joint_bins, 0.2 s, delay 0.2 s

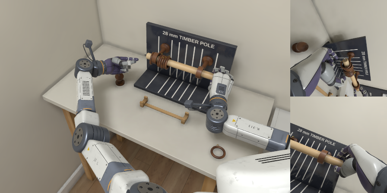R joints 78 -4 -91 77 -20 -74 107, 682 183 180, 84 24 -49, 52 -9 85, 21, tips 15 30 123, 21 67 125, 4 67 125, -12 62 122, -27 64 109. L joints 54 52 -13 39 113 -74 43, 673 518 181, 33 -94 9, -82 -24 52, 43, tips 15 -7 119, 15 -87 120, 6 -43 74, -10 -40 63, -22 -40 57. Torso joints 636. Base. Camera -138 130 866, 65 28 -71, 38 -93 -2

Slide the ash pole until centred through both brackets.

126 128 130 128 126 128 127 17 128 128 128 128 128 128 128 128 128 128 128 128 128 128 128 127 137 124 149 115 131 112 115 128 128 128 128 128 128 128 128 128 128 128 129 129 129 129 129 128 128 128
